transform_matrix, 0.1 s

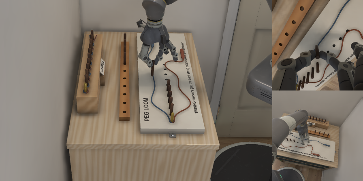R 509 313 921, 0 -3 -100, -23 -97 3, 6, tips 0 -16 175, 30 96 176, 0 13 178, -30 96 176. Base. Camera -327 1425 1862, 50 -60 -62, -76 -65 2
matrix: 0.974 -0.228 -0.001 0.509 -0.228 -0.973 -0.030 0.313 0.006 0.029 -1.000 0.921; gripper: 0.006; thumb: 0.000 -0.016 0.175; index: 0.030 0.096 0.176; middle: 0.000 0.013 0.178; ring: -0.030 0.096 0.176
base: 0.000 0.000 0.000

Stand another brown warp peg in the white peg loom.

matrix: 0.974 -0.227 -0.011 0.464 -0.228 -0.973 -0.046 0.305 0.000 0.047 -0.999 0.921; gripper: 0.000; thumb: 0.000 -0.003 0.170; index: 0.030 0.095 0.176; middle: 0.000 -0.009 0.167; ring: -0.030 0.095 0.176
